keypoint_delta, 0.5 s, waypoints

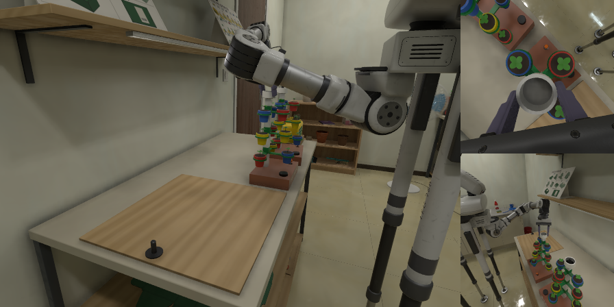R 154 75 1055, 22 96 17, 61 0 -80, 53. Base. Camera 434, 0 30 95, 100 -1 0

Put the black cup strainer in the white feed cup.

R496482497492500508506500492 B500500500
